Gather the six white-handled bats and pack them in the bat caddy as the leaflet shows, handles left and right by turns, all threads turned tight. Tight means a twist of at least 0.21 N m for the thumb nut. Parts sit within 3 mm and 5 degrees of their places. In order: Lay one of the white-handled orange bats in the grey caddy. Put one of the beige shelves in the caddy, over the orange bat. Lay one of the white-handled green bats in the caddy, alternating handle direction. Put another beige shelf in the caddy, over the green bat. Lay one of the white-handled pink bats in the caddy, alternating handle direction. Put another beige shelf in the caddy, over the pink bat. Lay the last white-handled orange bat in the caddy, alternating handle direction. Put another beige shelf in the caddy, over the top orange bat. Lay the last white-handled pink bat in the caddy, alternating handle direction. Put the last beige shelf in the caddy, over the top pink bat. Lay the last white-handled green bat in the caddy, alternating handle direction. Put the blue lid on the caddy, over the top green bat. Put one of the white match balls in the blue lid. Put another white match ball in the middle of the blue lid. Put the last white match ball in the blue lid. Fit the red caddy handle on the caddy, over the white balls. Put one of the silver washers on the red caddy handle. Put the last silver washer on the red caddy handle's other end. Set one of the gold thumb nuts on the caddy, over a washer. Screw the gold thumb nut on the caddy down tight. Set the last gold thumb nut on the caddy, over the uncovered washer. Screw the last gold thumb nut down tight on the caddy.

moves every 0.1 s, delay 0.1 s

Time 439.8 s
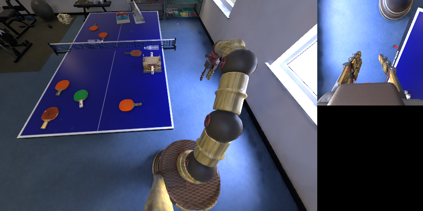C561 R602679420501600497406500466057e571569328 E497560

B500511500
B500515500
B500519500
B500523500
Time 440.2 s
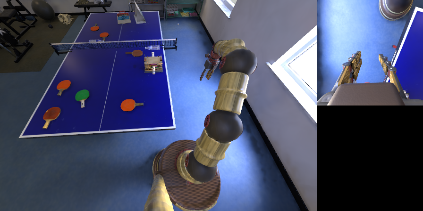C561 R602679420501600497406500466057e572569328 E497560

B500527500
B500531500
B500534500
B500538500
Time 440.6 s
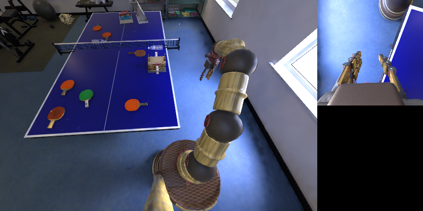C561 R602679420501600497406500466057e573569328 E497560

B499541500
B499544500
B500548500
B500551500
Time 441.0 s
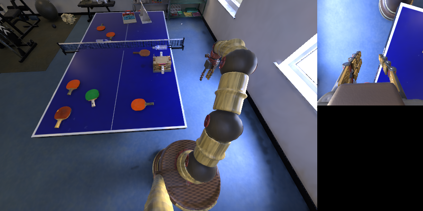C561 R602679420501600497406500466057e574569328 E497560

B500554501
B500556501
B500559500
B500562500
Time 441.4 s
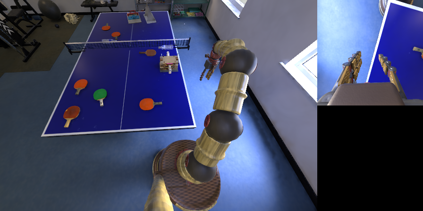C561 R602679420501600497406500466057e575569328 E497560

B499564500
B499566500
B500568500
B500569500
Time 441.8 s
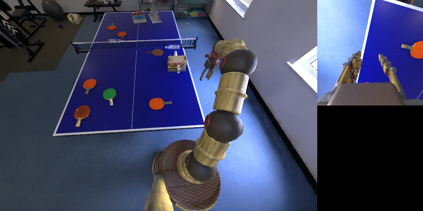C561 R602679420501600497406500466057e575569328 E497560

B500571500
B499573501
B499574501
B500575500
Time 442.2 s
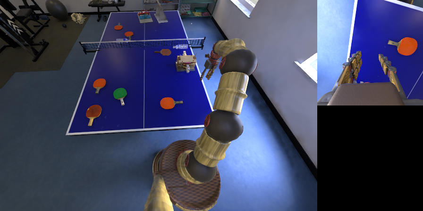C561 R602679420501600497406500466057e575569328 E497560

B500575500
B500576500
B500577500
B499577500
